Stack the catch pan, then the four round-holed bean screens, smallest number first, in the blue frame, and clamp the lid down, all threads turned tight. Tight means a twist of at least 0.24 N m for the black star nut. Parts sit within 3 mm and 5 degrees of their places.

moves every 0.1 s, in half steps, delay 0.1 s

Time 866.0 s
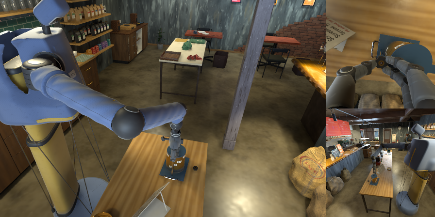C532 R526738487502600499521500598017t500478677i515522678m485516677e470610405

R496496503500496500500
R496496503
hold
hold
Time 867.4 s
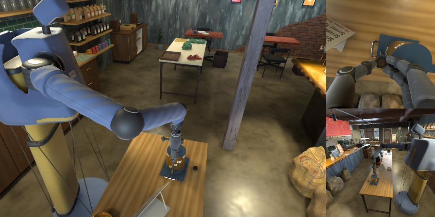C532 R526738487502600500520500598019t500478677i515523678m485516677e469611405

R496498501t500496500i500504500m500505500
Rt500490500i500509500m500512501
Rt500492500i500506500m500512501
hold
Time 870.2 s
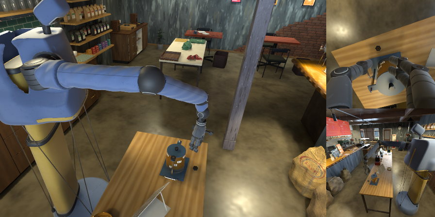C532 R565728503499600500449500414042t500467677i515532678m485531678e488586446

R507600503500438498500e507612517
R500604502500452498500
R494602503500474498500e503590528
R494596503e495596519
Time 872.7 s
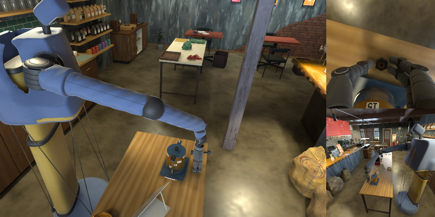C532 R568779504500600500497500400036t500470677i515529678m485528678e489630461

Rt500521492i500485495m500485495
R496488503t500521492i500483495m500483495
R496468503i500485496m500486496
R498444500500496500500t500515495i500485496
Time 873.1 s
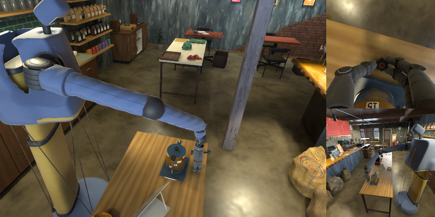C532 R568777504500600500497500400019t500480674i515523677m485521676e489628460

R498426500500488500500
R498412502500480500500t500516494
R498402500500474500500
R498398500500470502500
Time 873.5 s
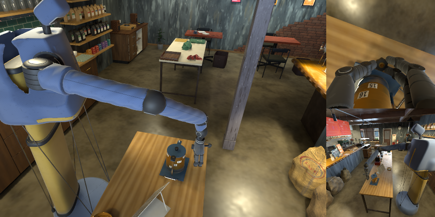C532 R568762504501600500508500400019t500479674i515523677m485521676e490618455

R495396505500468502500
R486398512500468502500
R471404523500468502500
R455416536500468502500
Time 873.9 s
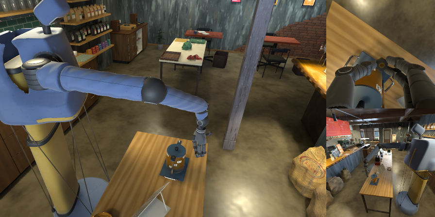C532 R566741506501600501531500405019t500479674i515523677m485521676e490600450

R443430546500468500500
R434444554500468500500
R429456561500468502500
R429464561500466502500
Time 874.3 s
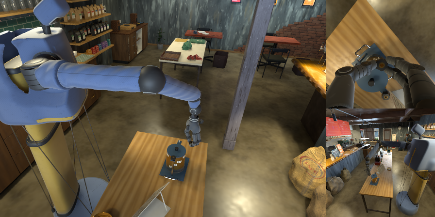C532 R554728516501600501552500415019t500479674i515523677m485521676e488587447

R434468556500466502500
R443472546500472502500
R453476536500478502500
R467484524500484500500
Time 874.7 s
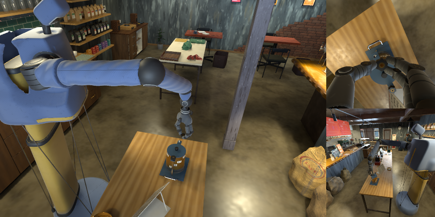C532 R540721527501600501571500430019t500479674i515523677m485521676e488578449

R480490513500492500500
R489494506500496502500
hold
hold
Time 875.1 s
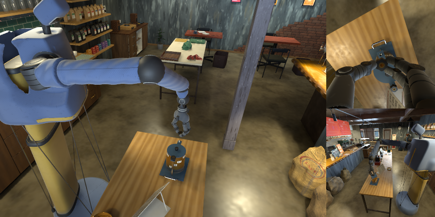C532 R537720529500600501574500433019t500479674i515523677m485521676e488577449

hold
hold
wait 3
R497518509500500498500
R498536514499500496500
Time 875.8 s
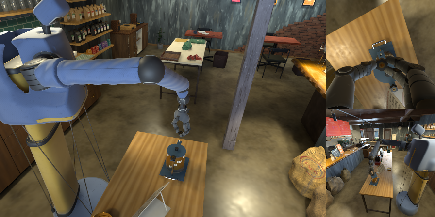C532 R537721529500600501574500433019t500479674i515523677m485521676e488577450

R498544512497500496500
R499540506
R498534500
R498522500
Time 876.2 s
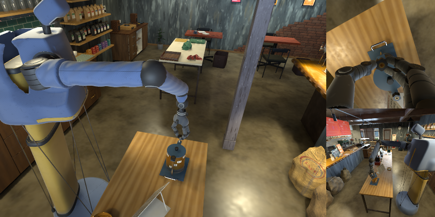C532 R538731530502600500574498433019t500479674i515523677m485521676e490584453

R496514501
R494508503i500485495m500489497
R496506503
R498506502
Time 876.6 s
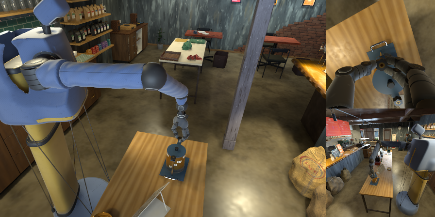C532 R537734530502600500574498433019t500479674i515523677m485521677e490586454

R498506502
R498508502
R498508502
R498508502
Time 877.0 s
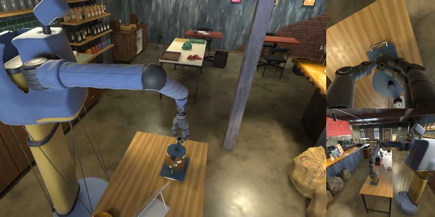C532 R538736530502600500574498433019t500480674i515523677m485521677e490587454

hold
hold
R499496504
hold
R499496504502508500500
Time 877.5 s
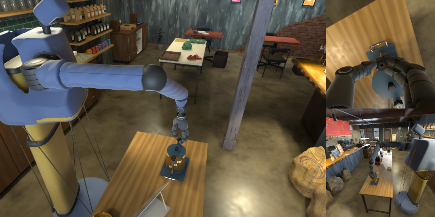C532 R537737530502600500574498433020t500479674i515523677m485521677e490588454

R499496504502544500500e499516492
R499496504502582498500
R501496506502602498500
R501496504502606500500
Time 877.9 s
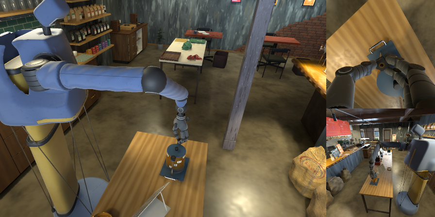C532 R538737530503600500551498414019t500480674i515523677m485521677e490591452

R501496504502606500500
R501496504502606498500
R501496504502606498500
R500496502504606497500e495542483
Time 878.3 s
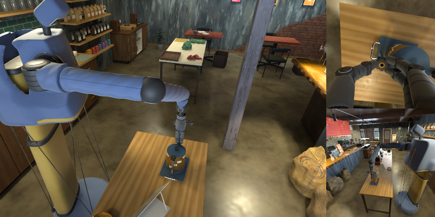C532 R538737530502600499475500403019t500480675i515523677m485521677e489600448

R500496502504602497500
R498496502502600498500
R498496502502600498500
R498496502502600500500e494536491
